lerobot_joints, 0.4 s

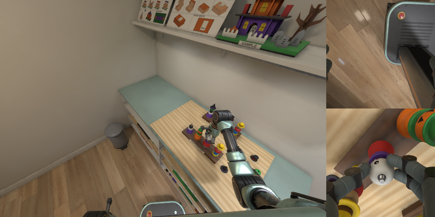R joints 15 17 91 17 -106 8, 491 -337 939, 0 0 -100, 99 -13 0, 23, tips 0 -21 145, 12 15 146, -12 23 147. L joints -52 4 121 2 -70 92, 124 250 806, 0 0 -100, -1 -100 0, 126, tips 0 75 145, 12 -74 147, -12 -74 147. Torso joints 850. Base. Camera 132 -4 1614, 70 -4 -71, -5 -100 0
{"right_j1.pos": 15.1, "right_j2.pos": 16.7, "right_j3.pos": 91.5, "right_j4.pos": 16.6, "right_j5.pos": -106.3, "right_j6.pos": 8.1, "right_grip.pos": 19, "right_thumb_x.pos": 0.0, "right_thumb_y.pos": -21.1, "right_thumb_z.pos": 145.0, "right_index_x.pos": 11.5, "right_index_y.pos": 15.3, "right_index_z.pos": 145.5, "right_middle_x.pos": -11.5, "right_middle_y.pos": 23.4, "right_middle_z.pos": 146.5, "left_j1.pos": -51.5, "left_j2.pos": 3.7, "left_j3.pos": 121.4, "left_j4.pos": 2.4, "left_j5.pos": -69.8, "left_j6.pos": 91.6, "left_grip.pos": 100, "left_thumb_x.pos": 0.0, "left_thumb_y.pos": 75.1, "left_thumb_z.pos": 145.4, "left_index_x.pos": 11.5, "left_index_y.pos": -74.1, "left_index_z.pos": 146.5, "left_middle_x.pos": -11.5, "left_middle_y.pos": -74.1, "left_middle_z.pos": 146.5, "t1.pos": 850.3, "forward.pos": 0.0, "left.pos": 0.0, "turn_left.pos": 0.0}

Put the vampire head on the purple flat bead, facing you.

{"right_j1.pos": 15.0, "right_j2.pos": 16.7, "right_j3.pos": 91.3, "right_j4.pos": 16.6, "right_j5.pos": -106.1, "right_j6.pos": 8.0, "right_grip.pos": 25, "right_thumb_x.pos": 0.0, "right_thumb_y.pos": -25.9, "right_thumb_z.pos": 145.4, "right_index_x.pos": 11.5, "right_index_y.pos": 20.1, "right_index_z.pos": 144.6, "right_middle_x.pos": -11.5, "right_middle_y.pos": 28.3, "right_middle_z.pos": 146.9, "left_j1.pos": -51.6, "left_j2.pos": 3.7, "left_j3.pos": 121.4, "left_j4.pos": 2.4, "left_j5.pos": -69.8, "left_j6.pos": 91.6, "left_grip.pos": 100, "left_thumb_x.pos": 0.0, "left_thumb_y.pos": 75.2, "left_thumb_z.pos": 145.4, "left_index_x.pos": 11.5, "left_index_y.pos": -74.1, "left_index_z.pos": 146.5, "left_middle_x.pos": -11.5, "left_middle_y.pos": -74.1, "left_middle_z.pos": 146.5, "t1.pos": 850.2, "forward.pos": -0.1, "left.pos": -0.1, "turn_left.pos": 0.0}
